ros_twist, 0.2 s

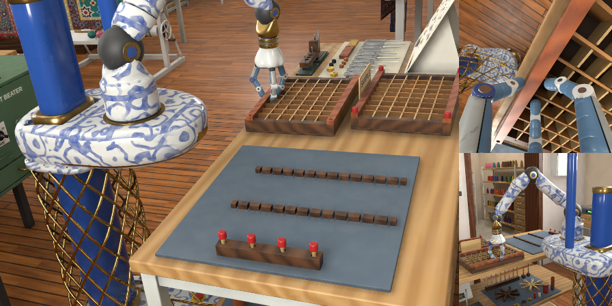R 281 411 52, -4 -1 -100, 100 0 -4, 38, tips 0 -28 146, 21 12 145, -25 14 147. Base. Camera 871 -1139 671, -39 81 -44, 92 38 -12

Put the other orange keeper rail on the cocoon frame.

twist: {linear: {x: 0.012, y: -0.032, z: 0.097}, angular: {x: 0.00, y: 0.00, z: 0.00}}
gripper: {position: 0.042}
thumb: {thumb_x: 0.000, thumb_y: 0.008, thumb_z: 0.000}
index: {index_x: -0.003, index_y: -0.003, index_z: 0.002}
middle: {middle_x: 0.007, middle_y: -0.004, middle_z: -0.004}
cmd_vel: {linear: {x: 0.000, y: 0.000}, angular: {z: 0.00}}
